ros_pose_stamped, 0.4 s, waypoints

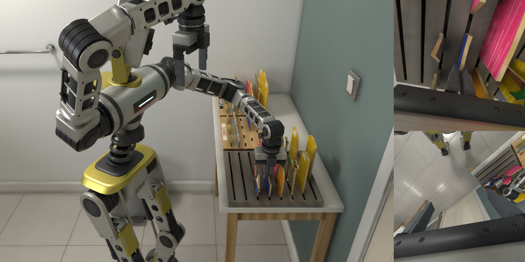R 279 1 558, 0 0 -100, 0 100 0, 110. L 451 266 70, 0 0 -100, 88 47 0, 5. Base. Camera 711 -759 927, -41 74 -54, 88 48 -1
right_pose: {position: {x: 0.2791, y: 0.0008, z: 0.5580}, orientation: {x: 0.000, y: -1.000, z: 0.000, w: 0.000}}
right_gripper: {position: 0.1100}
left_pose: {position: {x: 0.4506, y: 0.2658, z: 0.0701}, orientation: {x: 0.513, y: 0.859, z: 0.001, w: 0.001}}
left_gripper: {position: 0.0054}
base: {forward: 0.0000, left: 0.0000, turn_left: 0.000}

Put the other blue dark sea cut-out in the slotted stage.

left_pose: {position: {x: 0.4506, y: 0.2656, z: 0.0835}, orientation: {x: 0.513, y: 0.859, z: 0.001, w: 0.001}}
left_gripper: {position: 0.0000}
